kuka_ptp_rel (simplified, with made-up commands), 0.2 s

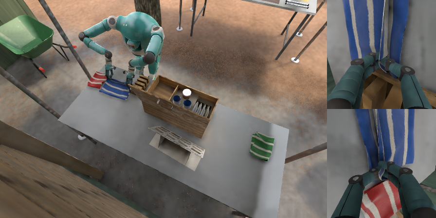R joints 74 66 -81 132 24 -68 99, 454 -155 31, 56 15 -81, 82 -5 56, 0, tips 0 -2 143, 12 1 145, -12 4 146. L joints 113 42 -118 124 -145 65 -51, 458 72 30, 54 -7 -84, -84 0 -54, 0, tips 0 5 145, 12 -3 147, -12 -3 145. Torso joints 425. Base. Camera 1235 861 1382, -43 -23 -87, -42 91 -3

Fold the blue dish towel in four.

R: GRIP(21.9)
R: SET_thumb({thumb_x 0.0, thumb_y -16.3, thumb_z 3.3})
R: SET_index({index_x 0.0, index_y 12.8, index_z 1.4})
R: SET_middle({middle_x 0.0, middle_y 14.9, middle_z 2.3})
L: GRIP(23.5)
L: SET_thumb({thumb_x 0.0, thumb_y 16.8, thumb_z 4.2})
L: SET_index({index_x 0.0, index_y -16.5, index_z 2.3})
L: SET_middle({middle_x 0.0, middle_y -15.4, middle_z 2.1})
